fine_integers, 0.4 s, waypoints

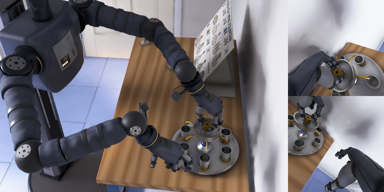R 640 -276 152, 0 -4 -100, 95 30 -1, 90, tips 15 -6 124, 23 99 126, 6 99 125, -10 40 66, -21 39 59. L 706 -48 135, 0 0 -100, -99 17 0, 19, tips 17 -28 124, 24 -62 126, 7 -60 125, -10 -41 57, -22 -41 52. Base. Camera 854 -927 1086, -30 67 -68, 93 37 -4
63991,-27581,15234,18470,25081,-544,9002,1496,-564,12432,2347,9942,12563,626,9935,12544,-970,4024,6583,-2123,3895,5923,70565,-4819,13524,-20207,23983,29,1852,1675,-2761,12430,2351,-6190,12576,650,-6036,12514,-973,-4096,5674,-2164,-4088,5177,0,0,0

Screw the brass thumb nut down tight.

63951,-27583,15259,18466,25076,-549,8979,1492,-563,12406,2338,9879,12521,622,9935,12511,-964,4028,6612,-2098,3908,5901,70515,-4800,13596,-14534,27787,19,326,1770,-5872,11227,2131,-4309,11887,591,-4705,11900,-973,-4296,5574,-2164,-4188,5076,-8,0,5
